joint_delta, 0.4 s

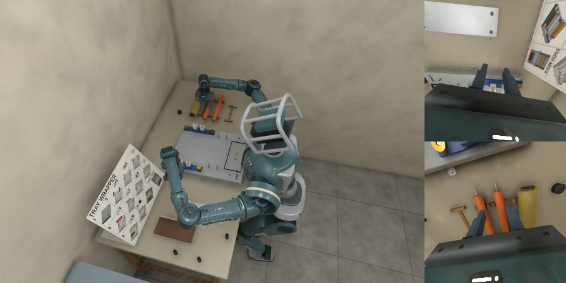R joints 88 65 -75 83 -92 103 -72, 483 -429 124, 1 1 -100, 100 -1 1, 44. L joints 104 34 -90 92 -75 96 -41, 475 132 165, -3 -6 -100, 98 -18 -2, 34. Torso joints 289. Base. Camera 64 760 1334, 20 -59 -78, -97 -26 -5

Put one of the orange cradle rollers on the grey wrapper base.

R519504460339482472335500 L510662500569523531345500 T498 B500500500
